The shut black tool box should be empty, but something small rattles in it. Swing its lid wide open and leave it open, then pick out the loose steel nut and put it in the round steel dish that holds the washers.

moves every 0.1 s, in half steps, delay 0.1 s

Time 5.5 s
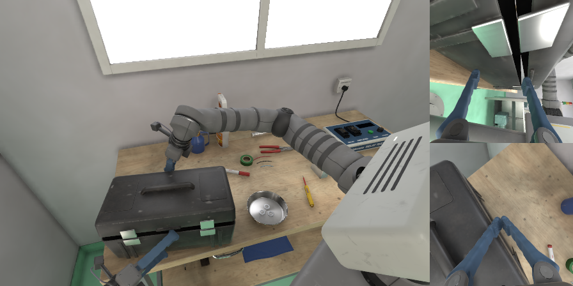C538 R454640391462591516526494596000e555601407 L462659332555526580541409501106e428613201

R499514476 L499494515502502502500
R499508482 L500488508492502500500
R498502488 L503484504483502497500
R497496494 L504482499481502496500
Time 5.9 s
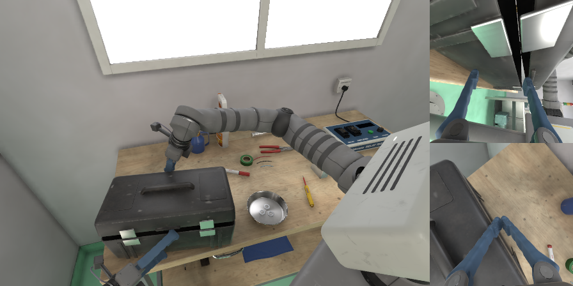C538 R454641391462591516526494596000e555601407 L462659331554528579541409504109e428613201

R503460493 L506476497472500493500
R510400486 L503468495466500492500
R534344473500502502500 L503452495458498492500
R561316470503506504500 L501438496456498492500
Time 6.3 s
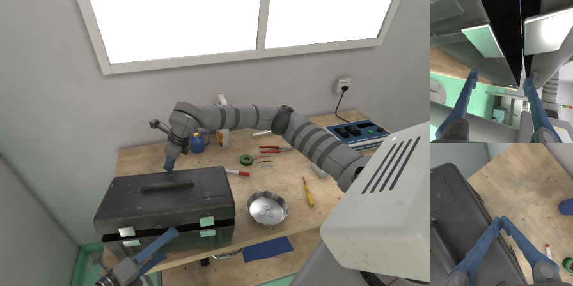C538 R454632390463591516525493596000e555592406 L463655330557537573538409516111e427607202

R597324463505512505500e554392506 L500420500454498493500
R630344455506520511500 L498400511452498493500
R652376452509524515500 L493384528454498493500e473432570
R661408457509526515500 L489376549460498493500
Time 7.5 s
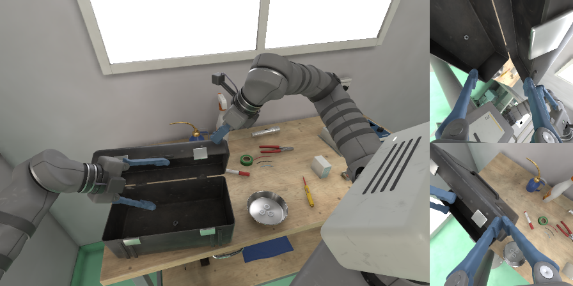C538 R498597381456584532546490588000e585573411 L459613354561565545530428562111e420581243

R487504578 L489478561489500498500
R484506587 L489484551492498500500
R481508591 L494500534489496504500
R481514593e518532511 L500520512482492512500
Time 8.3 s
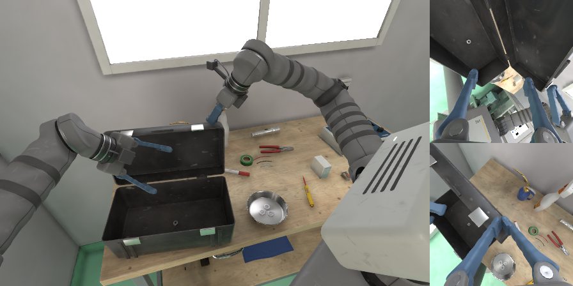C538 R494597407456584532546490588000e592579414 L459616363549582532532450580112e426568260

R491506536 L508572476447466555500
R493490526 L508568476452466556500
R495472517 L506560478461472550500
R498460511 L507550482470476543500e560448566
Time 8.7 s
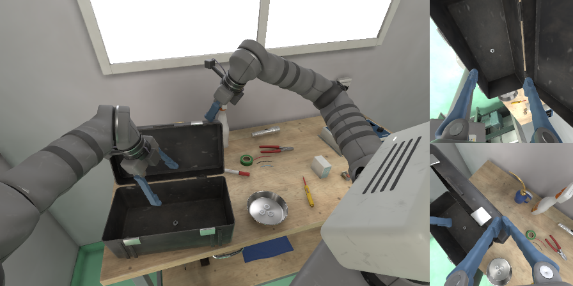C538 R492597413456584532546490588000e592579414 L460628359517598511526485595112e436555271

R499460506 L504536487479484528500e546464548
L502522491489490516500e528480527
L501510496495496507500
hold
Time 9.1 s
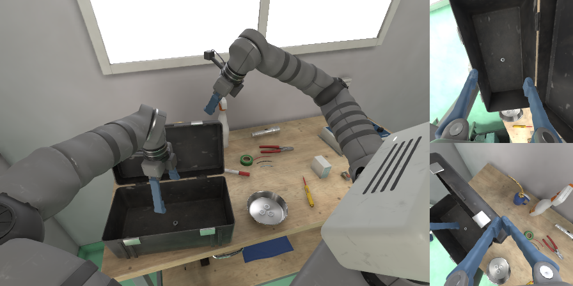C538 R492592414456584532546490588000e591576413 L461634357501600500518499598112e441551277

hold
hold
R531490494502502498540 L499532506500506500460
R567482489503504493540 L496566513500514500460
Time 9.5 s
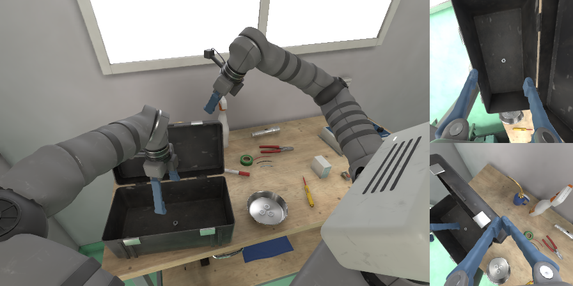C538 R493591414457584532546490588000e592576413 L461635357500600500519500598112e441551278

R614474490504506489540 L495606517500522500460
R644472499505510485540 L497628515500526500500
R663476513504512481540 L498642511500528500460
R671482530506512478540 L499644506500524500463
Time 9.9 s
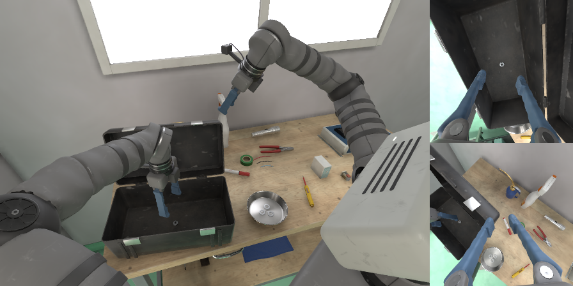C538 R514587414464586537549484585050e607571411 L460654360500600500532500595072e438561284

R669490551506512477540 L499630504502516500500
R664498570506512477540 L500610502
R657506586506512478535 L500582500
R648512594504512481500 L500560500
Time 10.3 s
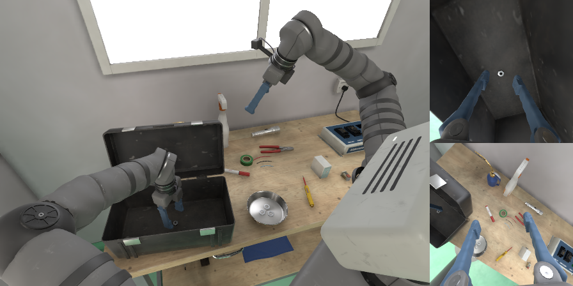C538 R540586423477588542552475581122e627571407 L460673360500600500538500592039e436572289

R623516586503508485500 L500542500
R593514572 L500534500
R558510546 L500522500
R529506525502502498500
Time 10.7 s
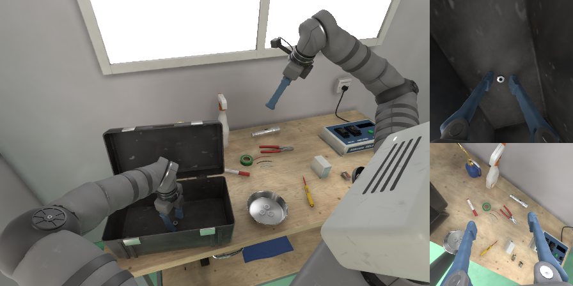C538 R558588435483588544553471579124e638575403 L460679360500600500538500592038e435575290

hold
hold
R500500502 L500508500500500500500
hold
L500508500500500500490
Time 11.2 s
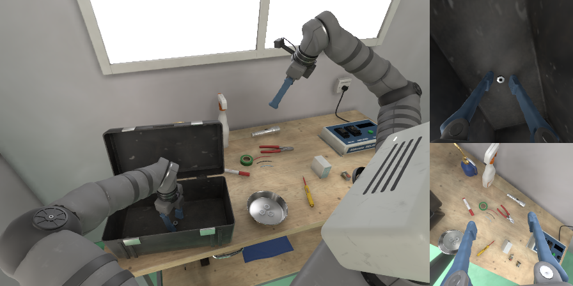C538 R559588437484588544554470579124e639576403 L460679360500600500538500592038e435575290

L500508500500500500490
L500508500500500500490
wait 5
L500508500500500500480
hold
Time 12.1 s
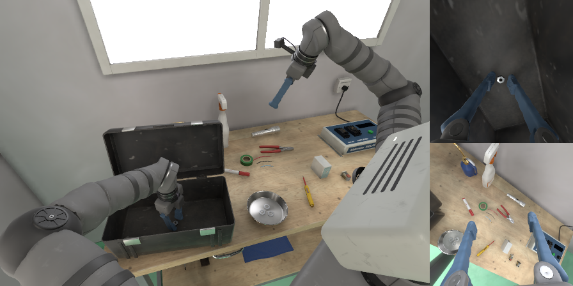C538 R559588437484588544554470579124e639576403 L460679360500600500538500592024e435575290

hold
hold
L500494500500500500497
L500478500
L500444500
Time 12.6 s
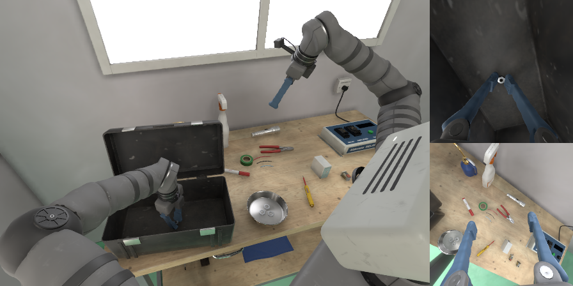C538 R559589437484588544554470579124e639576403 L460678360500600500538500592016e435575290

L500404500
L500376498
L502362498e518420468
L501364496e523422469
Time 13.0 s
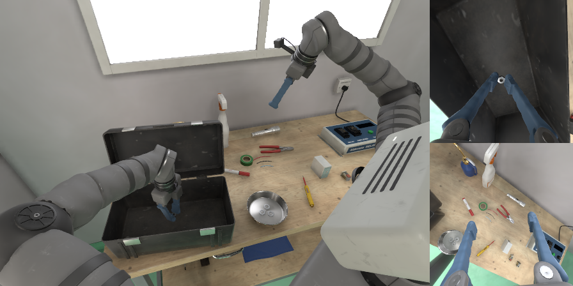C538 R559589437484588544554470579124e639576403 L460661360500600500538500592016e437565285

L501372496
L501398496
L502436498
hold
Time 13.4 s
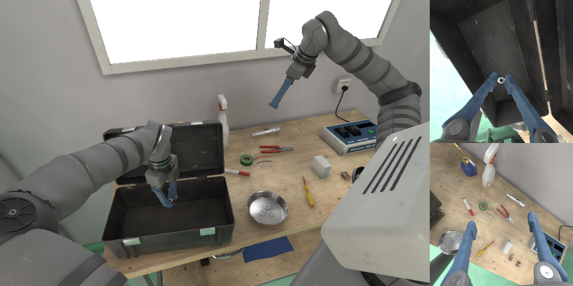C538 R559589437484588544554470579124e639576403 L460643359500600500538500592016e440556281

hold
hold
hold
L528498507
L558496515
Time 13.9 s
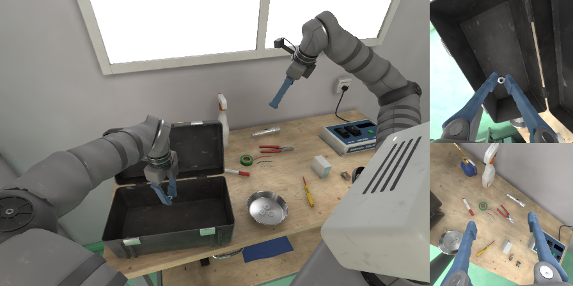C538 R559589437484588544554470579124e639576403 L460642359500600500538500592016e440555281

L601496525500506500500
L629494534500510500500
L648498537500516500500
L656500539500520500500
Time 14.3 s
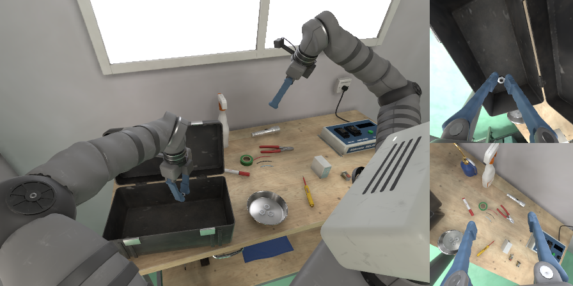C538 R559589437484588544554470579124e639576403 L476641363500600500541500591016e448553291

L658504539500522498500
L658510539500522498500
L658518539500524498500
L656528537502524498500
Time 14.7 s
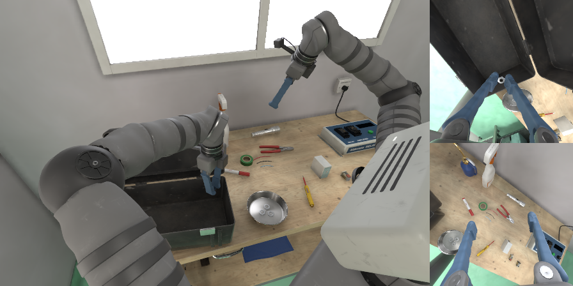C538 R559589437485588544554470579124e639576403 L502642370499600499552501585016e461554304

L654542536502522498500
L643558535502520500500
L620572530502516500500
L590582521
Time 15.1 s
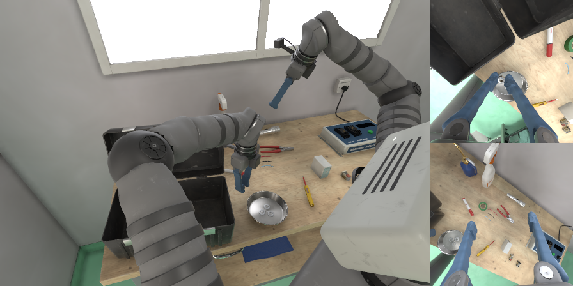C538 R559589437485588544554470579124e639576403 L527649376499600500562501578016e476560317

L554576514502506498500
L528562507
L513540504
hold
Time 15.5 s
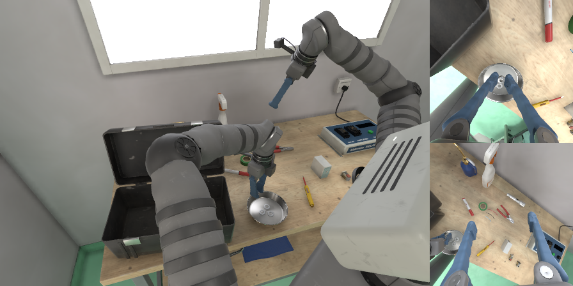C538 R559589437484588544554470579124e639576403 L536661378500600500565500576016e481567323

hold
hold
hold
hold
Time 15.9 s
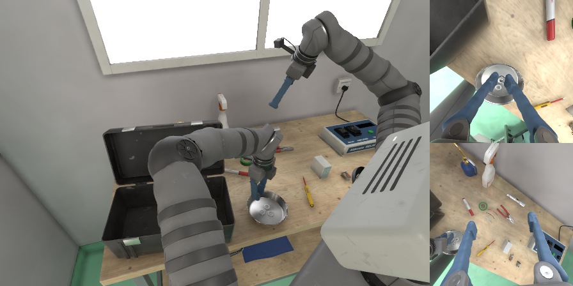C538 R559589437484588544554470579124e639576403 L536663378500600500565500576016e480567323

L502522502
L505546503
L505562503
L503564504
L502554502
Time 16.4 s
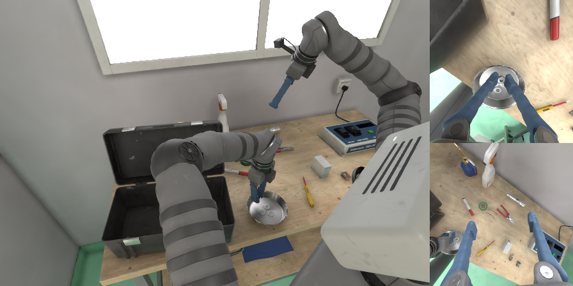C538 R559589437484588544554470579124e639576403 L537670378500600500565500576016e481572325

L500540502
L500524500
hold
hold
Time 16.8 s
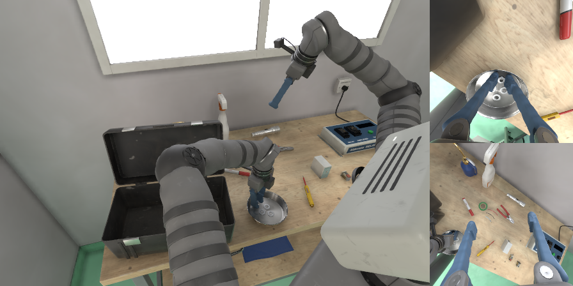C538 R559589437484588544554470579124e639576403 L537676378500600500565500576016e482575326

L500500500
hold
hold
L500500500500500500514
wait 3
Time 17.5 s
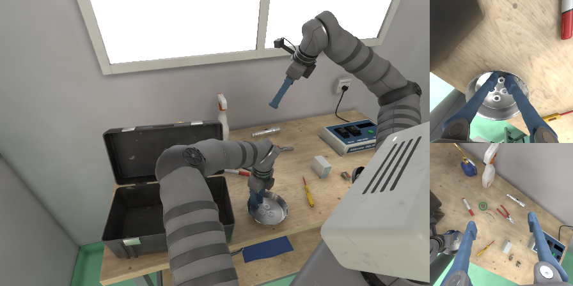C538 R559589437484588544554470579124e639576403 L537676378500600500565500576027e482575326

hold
hold
L500486502
L498460500
L493422495
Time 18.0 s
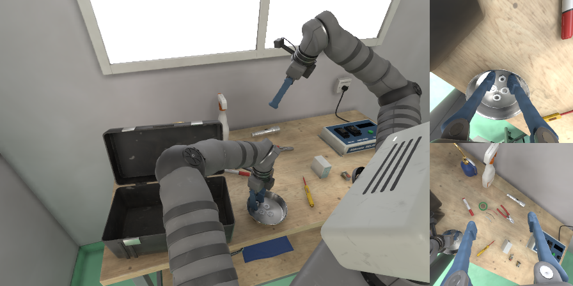C538 R559589437484588544554470579124e639576403 L537675378500600500565500576030e481574326

L485384485
L472360473
L459352459
L452366452
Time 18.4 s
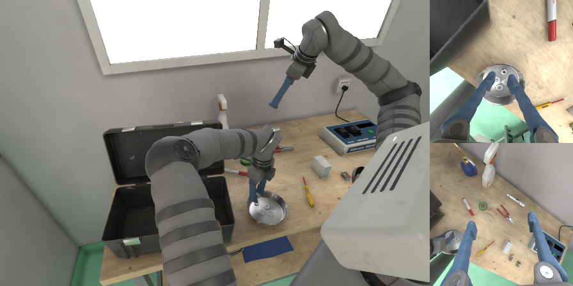C538 R559589437484588544554470579124e639576403 L534657376500600501565499576030e477561318

L452392452498500500500
L462426462
hold
L490484490
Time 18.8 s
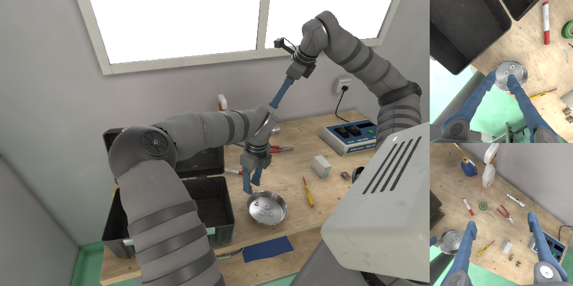C538 R559589437484588544554470579124e639576403 L527640369500600501565499576030e471552310

hold
hold
hold
L500500500
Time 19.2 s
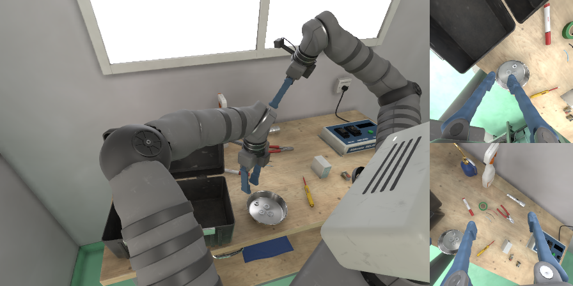C538 R559589437484588544554470579124e639576403 L526639368500600500565500576030e470552309

hold
hold
hold
hold
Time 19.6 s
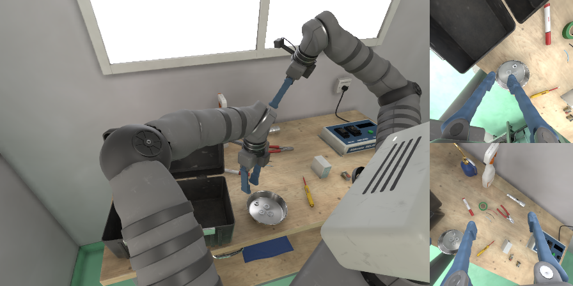C538 R559589437484588544554470579124e639576403 L526639368500600500565500576030e470552309

hold
hold
hold
hold
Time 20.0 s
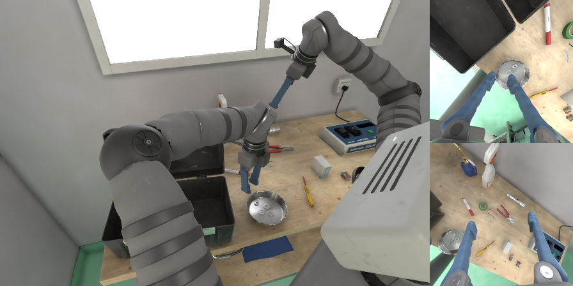C538 R559589437484588544554470579124e639576403 L526639368500600500565500576030e470552309

done
